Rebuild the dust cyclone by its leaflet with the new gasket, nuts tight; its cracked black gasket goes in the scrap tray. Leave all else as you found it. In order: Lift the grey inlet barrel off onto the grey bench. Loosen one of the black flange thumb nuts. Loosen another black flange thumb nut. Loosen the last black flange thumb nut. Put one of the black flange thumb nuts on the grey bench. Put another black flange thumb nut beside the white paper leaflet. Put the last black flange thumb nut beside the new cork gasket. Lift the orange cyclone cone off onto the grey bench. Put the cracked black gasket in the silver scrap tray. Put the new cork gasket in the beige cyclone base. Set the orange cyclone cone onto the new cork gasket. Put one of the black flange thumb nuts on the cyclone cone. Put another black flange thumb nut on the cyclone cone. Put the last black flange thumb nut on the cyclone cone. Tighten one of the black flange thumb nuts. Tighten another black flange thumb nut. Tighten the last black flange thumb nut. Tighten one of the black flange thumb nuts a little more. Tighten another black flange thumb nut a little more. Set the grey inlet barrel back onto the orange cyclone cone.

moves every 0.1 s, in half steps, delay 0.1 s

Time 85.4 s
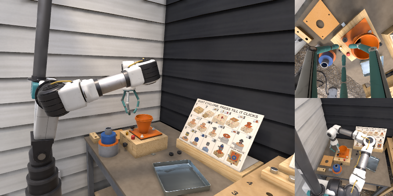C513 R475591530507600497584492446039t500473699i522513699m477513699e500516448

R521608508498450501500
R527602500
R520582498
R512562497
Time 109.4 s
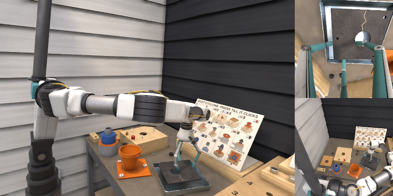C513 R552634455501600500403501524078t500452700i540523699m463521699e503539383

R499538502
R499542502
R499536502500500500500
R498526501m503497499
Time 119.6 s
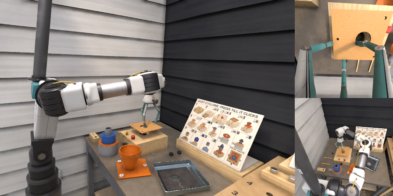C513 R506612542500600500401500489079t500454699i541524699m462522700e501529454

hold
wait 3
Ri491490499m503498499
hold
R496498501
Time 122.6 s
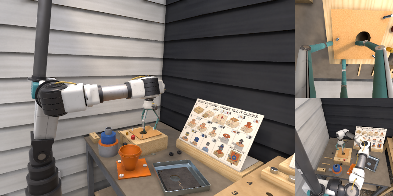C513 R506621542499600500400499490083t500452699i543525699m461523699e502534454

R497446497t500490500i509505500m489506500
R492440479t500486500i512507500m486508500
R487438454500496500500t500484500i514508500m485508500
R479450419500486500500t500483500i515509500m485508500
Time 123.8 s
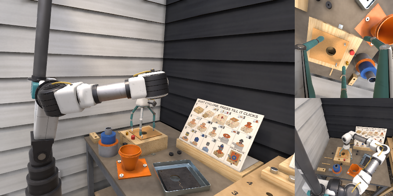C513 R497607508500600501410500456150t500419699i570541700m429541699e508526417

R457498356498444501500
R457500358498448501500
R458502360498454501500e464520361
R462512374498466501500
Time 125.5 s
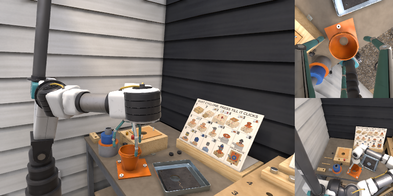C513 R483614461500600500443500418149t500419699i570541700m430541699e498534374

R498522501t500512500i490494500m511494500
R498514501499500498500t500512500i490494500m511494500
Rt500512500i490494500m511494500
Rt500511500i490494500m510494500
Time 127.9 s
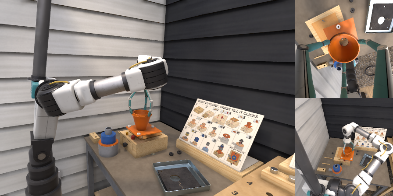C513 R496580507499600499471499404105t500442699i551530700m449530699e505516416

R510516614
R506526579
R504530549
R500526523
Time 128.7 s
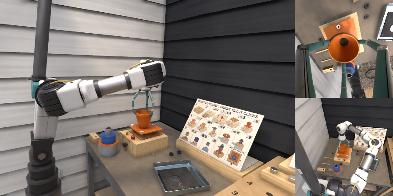C513 R499587526500600500476500403105t500441699i551530700m448529699e504517437

hold
R498500501
R499504502
R499506502m519488499
R498508501
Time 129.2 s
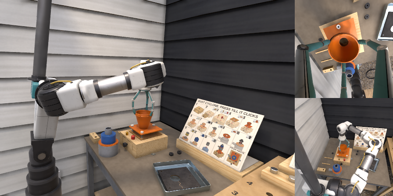C513 R499587526500600500476500403105t500441699i550530700m448529699e504518437

R496506501
R496504501
R496502501
hold
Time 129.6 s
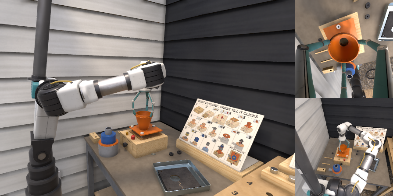C513 R499589526500600500476500403105t500442699i551530700m448530699e504519437

hold
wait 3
R498496499
Ri483490499m519488499
hold
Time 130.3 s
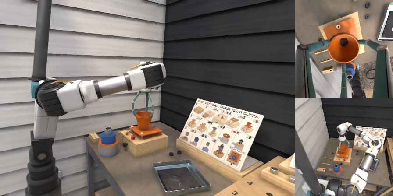C513 R499589526500600500476500403105t500442699i551530700m448530699e504519437

R498496501
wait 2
R496498501498500499500
hold
R496502501
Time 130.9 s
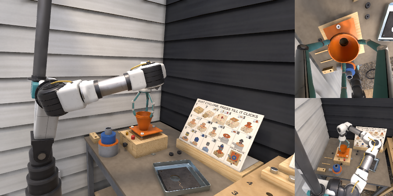C513 R499589526500600499476499403105t500442699i551530700m449530699e504519437

R498504501
R498508499
R498512501
R496516501
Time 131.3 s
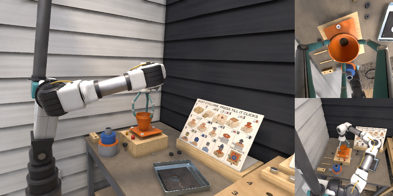C513 R499591526500600499476499403105t500442699i551530700m449530699e504519438

R496516501
R496514499
R498510499
hold
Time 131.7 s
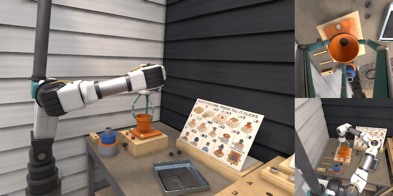C513 R499594526500600499476499403105t500442699i551530700m449530699e504521438

hold
R496498501
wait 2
R496500501t500507500i492495500m510494500
Rt500499500i500500501m500500501
Ri501500500m499500500
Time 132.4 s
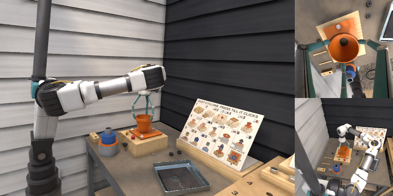C513 R499594526500600499475499403108t500440699i552531700m448531700e505521438

R498498501t500498500i501501500m499500500
R498488501t500498500i501501500m498501500
R498474501t500497500i502501500m498501500
R496456501t500492500i507504500m493504500
R496448499
R496456499i504502499m496502499
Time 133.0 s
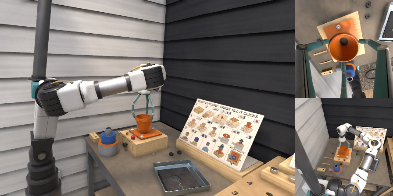C513 R499592526500600499476499403116t500435699i556533700m444533700e504520438

hold
hold
hold
hold
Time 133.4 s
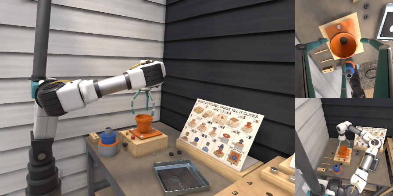C513 R499587526500600499476499403125t500431699i559535699m440535699e504518438

R503496495t500504500i497498500m504498500
R511494488t500509500i492495500m509495500
R522492477t500513500i489493500m512493500
R534490465500502500500t500513500i489493500m512493500
R552492448498506501500t500513500i489494500m511493500
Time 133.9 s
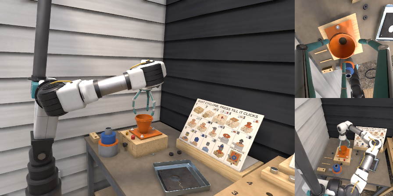C513 R501586524500600499476499403106t500440699i552530699m449530699e504518436

R568498433498510501500t500513500i489494500m511493500
R582516422497516503500t500502500i497499500m503498500e512512432
R590538422497520503500t500506500i491495500m509495500e512522434
R587566433497524503500t500503500i497498500m503499500e513534451
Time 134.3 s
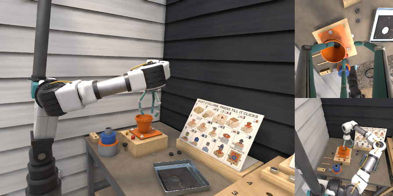C513 R510586515500600498471498404077t500455699i540523699m461522699e506519427

R583588449496526501500t500505500i495497500m505497500e514548469
R578604461494526502500t500501500i500500501m499501500
R573614471494526502500
R570618476494526502500i501500500
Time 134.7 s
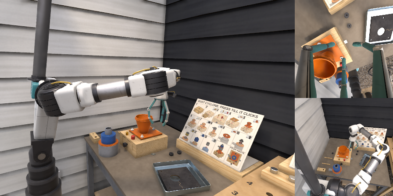C513 R522596506498600497461496408068t500459699i535520699m466520699e507525421

R569620478496526501500
R565620479496524499500
R561618480496520499500m500500501
R550608486498514499500
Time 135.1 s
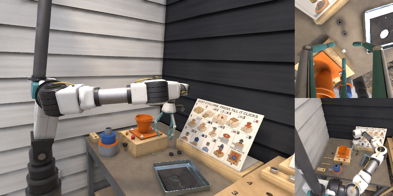C513 R535617501495600494447492416069t500459699i536520699m465521699e509534422

R537594489
R523574493
R513554494
R505536496
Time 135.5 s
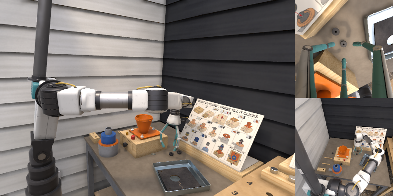C513 R542633499494600493442491419069t500459699i536520699m464521700e509543425

R499522498
hold
R496504501
hold
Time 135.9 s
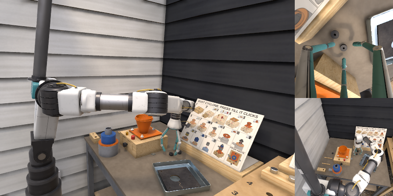C513 R543639499495600493442491419069t500459699i536520699m464521700e509545425

hold
hold
R498508499t500503500i497499500m503498500
R498518499t500508500i493496500m507495500
R498524499t500512500i490494500m511494500
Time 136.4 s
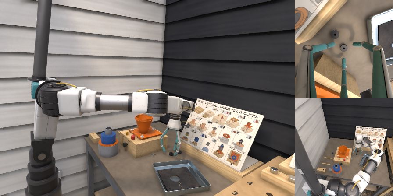C513 R543639499495600493442491419069t500459699i536520699m465521700e509546425

R498520499t500512500i490494500m511494500
Rt500512500i489494500m511494500
R498504501t500512500i489494500m511493500
Rt500512500i489494500m511493500
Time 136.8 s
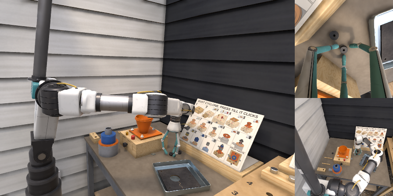C513 R543643499495600493442491419038t500475699i523513700m478513700e509547425

R498498501t500502500i497498499m503498499
R498492501t500505498i493496497m508495497
R498484499t500509496i487492495m513492494
R496470501t500511496i487492495m514492494
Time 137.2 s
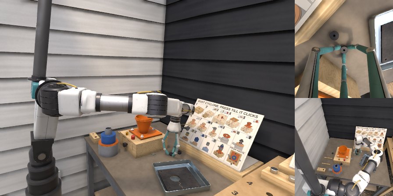C513 R543643499495600493442491419024t500482699i516509699m485509700e509548425

R495454506500502500500m513493495
R494434516500504500500t500509497e499468513
R491414527500508500500i487493495
R486396546500514500500
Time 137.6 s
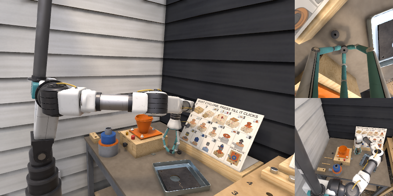C513 R543637499495600493441492420022t500483698i516509699m486509699e509545425

R480384562500520500500
R470390584500526500500
R460404599498530501500
R447424613498530501500
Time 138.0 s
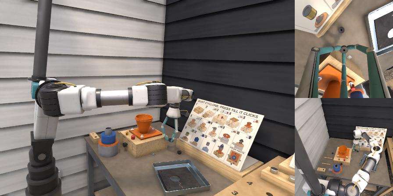C513 R541621508494600494434492425022t500483698i516509699m486509699e508537431

R437440620498530501500
R422452614499528498500
R408462599500524500500
R405476575501518498500
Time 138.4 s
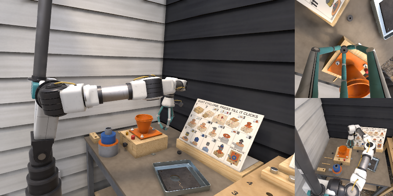C513 R532611526493600494423491437022t500483698i516509699m486509699e504533447

R409490553502512499500i487492496m512492496
R430506533
R453516516
R474520505
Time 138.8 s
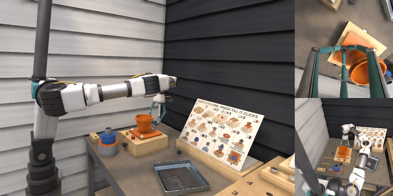C513 R519609536493600495418492444022t500483698i516509699m485508699e502532453

R488518501
hold
R496506501
hold
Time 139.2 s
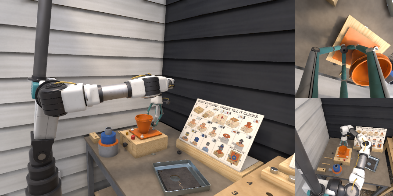C513 R516612537493600495417492444022t500483698i516509699m485508699e502533453

hold
hold
R496500501499500498500
R494504502
R494508502
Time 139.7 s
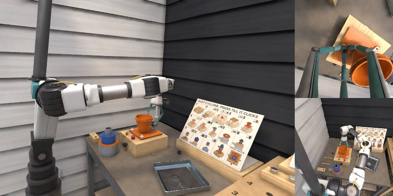C513 R516612537493600495418492444022t500483698i516509699m485508699e502533453

R494512500499500498500
R496512499
R498512499
hold
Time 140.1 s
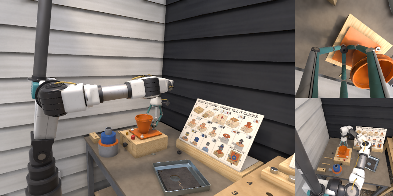C513 R515614537494600495417492444022t500483698i516509699m485508699e502534453

hold
hold
R498500501500502500500t500507498i491494496m510494496
Rt500502499i497498499m503498499
Rt500499500i501500500m499500500
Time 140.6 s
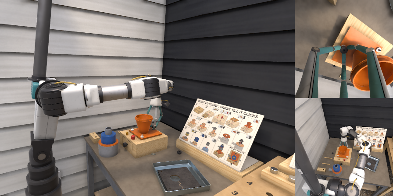C513 R516615537494600495417492444022t500483698i515509699m485508699e502535453

R498498501t500499500i501501500m499501500
R498490501t500498500i501501500m499501500
R498480499t500497500i502501500m498501500
R501462498t500494500i505503500m494503500
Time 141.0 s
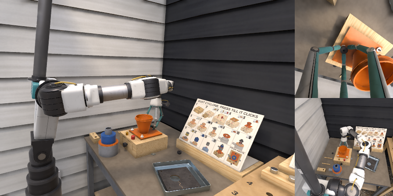C513 R516615537494600495417492445027t500480698i517510699m483510699e502535453

R509450495t500489501i510505500m490506500
R530450487499506498500t500484501i513507500m486508500
R552460477501516496500i511506500m489507500
R578478459502534493500t500493500e510486470
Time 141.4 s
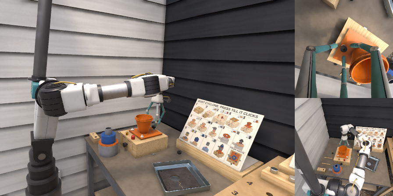C513 R518608536494600495416493446055t500465699i529517699m470517700e502532453

R596498443504552491500
R603526431505570490500
R601550423507582488500
R595568418507590488500
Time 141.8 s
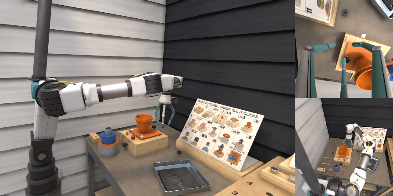C513 R533609528498600498404497471064t500461699i533519699m467519699e504530446

R590578414509592489500
R579584413510586491500
R571588413510578491500
R557588423509560493500
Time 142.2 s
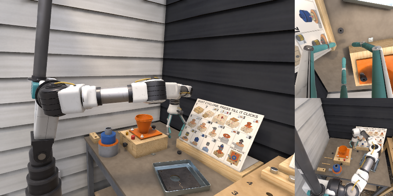C513 R548621515504600503402503519064t500461699i533519699m467519699e508535433

R545584439507542496500
R531570462505524496500
R519556478
R508538491
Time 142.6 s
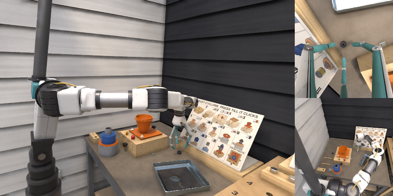C513 R555634506507600505409504541064t500461699i533519699m467519699e509541425

R501524496
R498512499500500500500
hold
hold
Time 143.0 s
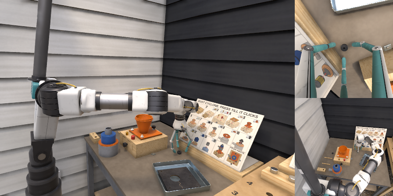C513 R556639505507600505410504542064t500461699i533519699m467519699e509544424

hold
R498508501t500503500i498499500m502499500
R498518499t500508500i493496500m507496500
R496522499t500512500i490494500m510494500
R496520499t500512500i490494500m510494500
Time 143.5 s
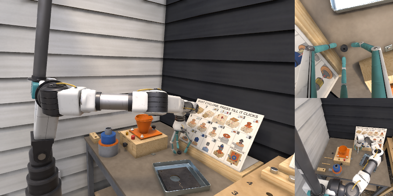C513 R556641505507600505409504542054t500467699i529517699m471517700e509545425

Rt500512500i490494500m510494500
Rt500512500i490495500m510494500
R498500499t500510500i490495500m510494500
Rt500504499i495498499m505497499
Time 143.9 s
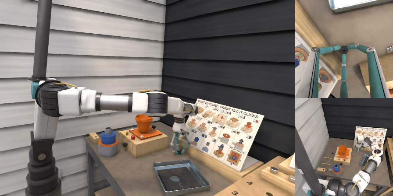C513 R556643505507600505409504542024t500483700i517510699m483510700e509546425

R498492499t500506497i491495496m509495496
R498484499t500510496i487492495m514492494
R494472500
R487458498t500509497
